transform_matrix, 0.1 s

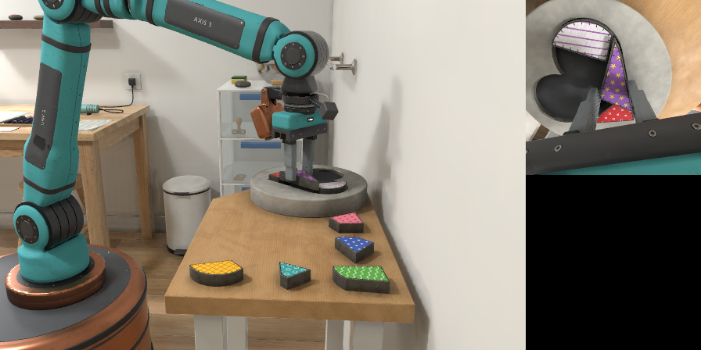R 703 -318 62, 0 0 -100, -74 -68 0, 39. Camera 601 -1197 329, 3 95 -30, 100 -4 0
matrix: 0.678 -0.735 -0.001 0.703 -0.735 -0.678 0.002 -0.318 -0.002 0.000 -1.000 0.062; gripper: 0.039

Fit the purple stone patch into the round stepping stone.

matrix: 0.677 -0.736 0.000 0.703 -0.736 -0.677 0.001 -0.319 -0.001 -0.001 -1.000 0.054; gripper: 0.035
